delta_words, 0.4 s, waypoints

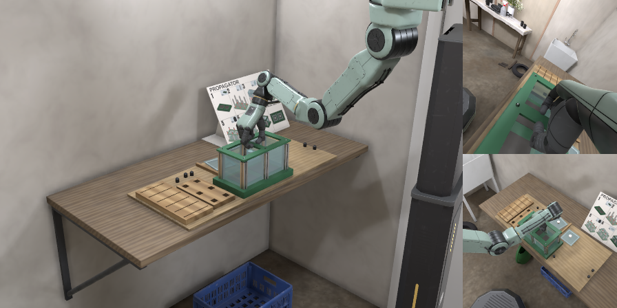R 89 897 2050, 10 99 0, -74 7 -66, 8, tips 22 36 129, 24 73 131, 8 54 76, -13 51 67. Base. Camera 1913, 0 41 91, 100 0 0

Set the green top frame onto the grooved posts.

R down 9 near 1 close 8t500503499i500497499m500500500r500499500 B500500500
